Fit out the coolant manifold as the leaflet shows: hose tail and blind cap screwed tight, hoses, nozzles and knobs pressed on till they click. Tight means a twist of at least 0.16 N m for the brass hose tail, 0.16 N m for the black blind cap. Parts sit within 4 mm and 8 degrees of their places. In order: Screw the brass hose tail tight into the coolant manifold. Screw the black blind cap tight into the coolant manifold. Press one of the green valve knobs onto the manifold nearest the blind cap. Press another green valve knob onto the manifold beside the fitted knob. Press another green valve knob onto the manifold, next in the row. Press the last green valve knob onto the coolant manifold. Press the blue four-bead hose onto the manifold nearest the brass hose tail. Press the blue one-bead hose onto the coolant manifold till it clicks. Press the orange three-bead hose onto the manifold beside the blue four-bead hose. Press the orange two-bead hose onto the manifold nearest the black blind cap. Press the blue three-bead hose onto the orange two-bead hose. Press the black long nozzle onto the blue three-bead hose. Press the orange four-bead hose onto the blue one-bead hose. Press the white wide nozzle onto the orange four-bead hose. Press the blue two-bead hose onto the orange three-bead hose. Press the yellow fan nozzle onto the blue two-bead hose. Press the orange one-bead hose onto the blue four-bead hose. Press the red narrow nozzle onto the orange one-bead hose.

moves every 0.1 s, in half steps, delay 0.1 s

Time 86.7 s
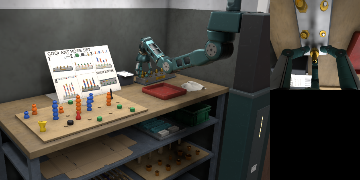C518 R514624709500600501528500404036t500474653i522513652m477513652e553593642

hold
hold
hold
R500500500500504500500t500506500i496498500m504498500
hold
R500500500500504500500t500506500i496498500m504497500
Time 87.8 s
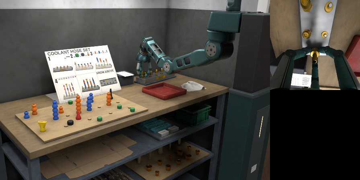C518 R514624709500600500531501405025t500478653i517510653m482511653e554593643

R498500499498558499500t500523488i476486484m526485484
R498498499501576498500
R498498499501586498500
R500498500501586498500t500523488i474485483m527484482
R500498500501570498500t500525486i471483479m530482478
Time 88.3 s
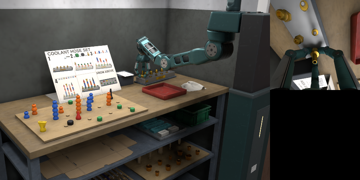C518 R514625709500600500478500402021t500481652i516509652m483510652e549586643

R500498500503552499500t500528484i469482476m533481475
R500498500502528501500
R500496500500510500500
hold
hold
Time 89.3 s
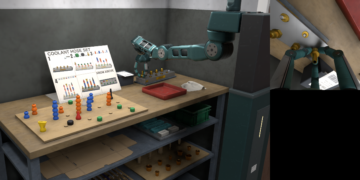C518 R514625709501600500444500417023t500480652i517510652m482510652e545574644

R500500500500466500500t500499499i501501499m499501499
R501500498499442502500t500496499i503502499m497502499
R501502498499422502500
R503502499500412500500m498501500
R502500501500414500500i502501501m499501501
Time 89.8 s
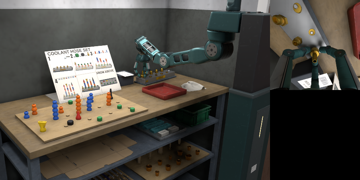C518 R514624709500600500481500402031t500476652i520512651m479512651e549587643

R502500501500430500500t500499501
R500500500500448500500
R500500500500472500500
R502500501499490502500
hold
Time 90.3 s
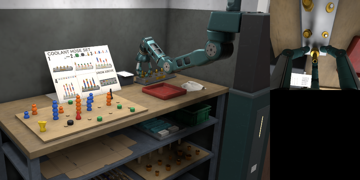C518 R514624710501600500535500406035t500474653i522513652m478513652e554593643

Rm499500500
Rt500503500i498499500m502499500
R499502497500502500500t500505500i496498500m504498500
R499502497500504500500t500505500
R498500499500504500500t500505500i496498500m504498500
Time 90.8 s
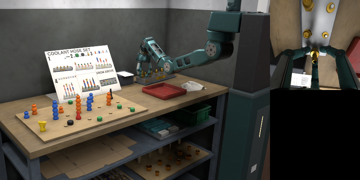C518 R514625709500600500535500406029t500477653i520512652m480512652e555593643

R498500499500504500500t500501500i496498500m504498500
R500500500500506500500i496498500m504498500
R501500498500508500500t500506497i494497497m506497497
R500500500500518500500t500518492i482489489m518489489
R500500500500534500500t500527485i471483478m530483478
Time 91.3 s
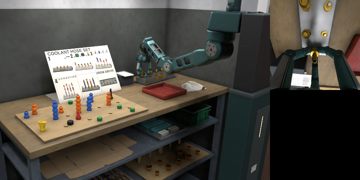C518 R514625709500600500529500404023t500479653i517510652m483510653e554593643

R500500500500558500500t500529483i468481475m532481475
R501498498501576498500
R499498497499584497500
R500498500500584500500i469482477
R501498498500570500500
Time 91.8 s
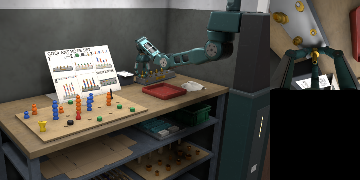C518 R514625709500600500471500404020t500481652i516509651m484509651e549587642

R501498498501552498500
R501498498501528498500
hold
hold
R501498498498498499500t500521489i476486484m525485483
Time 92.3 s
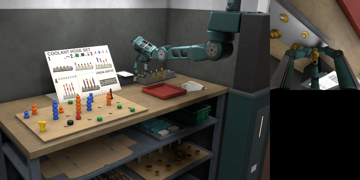C518 R514625709500600501443501418020t500481652i516509651m484509651e546575644

R501498498498496499500t500508497i491495496m509494496
R501498498500496500500t500499500i501500500m499500500
R501498498500492500500t500499500
R500498500500480500500t500499499i501501499m499501499
R500500500499464502500t500499499i502501499m499501499
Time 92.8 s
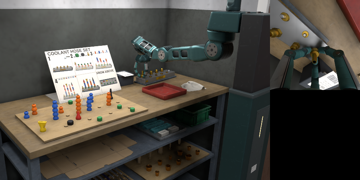C518 R514625709501600500447500415025t500478653i517510652m482511652e546576644

R500500500499442502500t500497500i503502500m497501500
R500500500500424500500t500497500
R500500500500414500500
R500500500500414500500i502501500
R502500501500428500500i502501500m499501500
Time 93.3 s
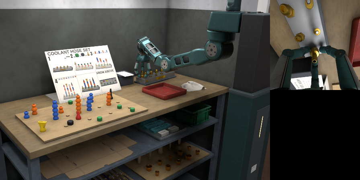C518 R514625709500600500504500400031t500475652i520512652m479512652e551589642

R502500501500448500500t500499500i502501500
R502500501499472502500i501501501m499501500
R500500500499490502500
hold
R500500500500500500500
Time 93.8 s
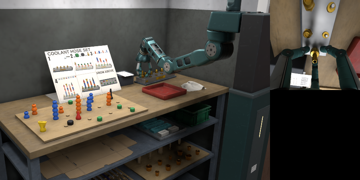C518 R514625709500600500536500407035t500474652i522513652m478513652e555593643

hold
Rt500502500i498499500m502499500
R501500498500502500500t500504500i496498500m503498500
R501500498500504500500i496498500
R500500500500504500500t500504500i496497500m504498500
R500500500500506500500t500504500i496497500m504498500
Rt500499500i496497500
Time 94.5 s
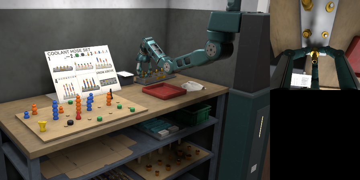C518 R514625709500600500534500406026t500478652i518510653m482511652e555593643

R500500500500508500500t500501500i498499500m501500500
R500500500500518500500t500511495i486492492m513492493
R500500500500534500500t500522489i474485482m525485483
R500500500500556500500t500528483i467481473m533481474
R500498500500576500500t500527484i468482475m532481475
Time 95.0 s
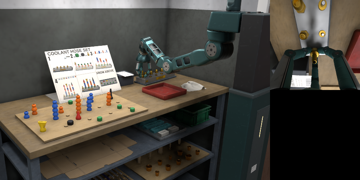C518 R514625709500600500515500401021t500480652i515509652m483510651e553593643

R500498500501586498500t500526485i469482476m532481476
R500498500501584498500m531481476
R500496500501570498500
R502496501500552500500
R502496501502528501500
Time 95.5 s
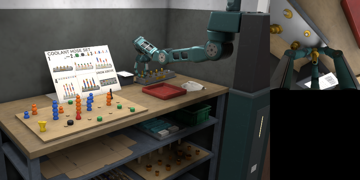C518 R514625709500600500450500414020t500481651i515509651m484509651e547580643

hold
hold
R502496501500498500500t500520490i475486484m525485484
R502496501500496500500t500507497i491495496m509495496
R502498501500494500500t500499500i501500500m499500500
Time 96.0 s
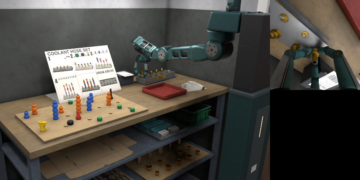C518 R514625709500600500444500417021t500481651i515509652m484510651e546576644

R502498501500492500500t500499500
R502498501500482500500t500498499i501501499m499501499
R500500500500466500500t500498499i501501499m499501499
R500502500498442499500t500497500i502501499
R500502500498422499500t500499501m499501500
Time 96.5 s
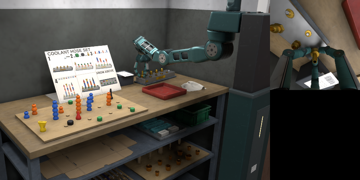C518 R514625710500600500460500408027t500478651i518510652m481511651e547581643

R501500498500412500500
R501500498500414500500t500501500
R502500501500428500500t500499500i502501501m499501501
R500500500499448502500i503502501m498501501
R500500500499472502500t500498501
